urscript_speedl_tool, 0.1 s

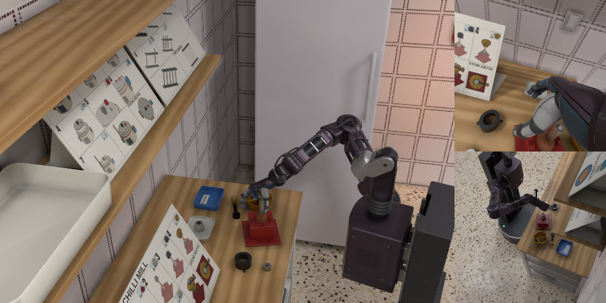R 64 1109 1398, -21 89 -41, -91 -3 41, 64, tips 12 0 104, 20 77 106, 5 78 105, -8 34 55, -18 33 50. Base. Camera 1281, -1 53 85, 100 3 0

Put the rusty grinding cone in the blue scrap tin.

speedl(in_tool([-0.111, 0.001, -0.159, -0.04, -0.05, -0.02]), a=5)
rq_move(51)
set_thumb([0.000, 0.000, 0.000])
set_index([0.000, 0.000, 0.000])
set_middle([0.000, 0.000, 0.000])
set_ring([0.000, 0.000, 0.000])
set_little([0.000, 0.000, 0.000])
set_base([0.000, 0.000, 0.00])
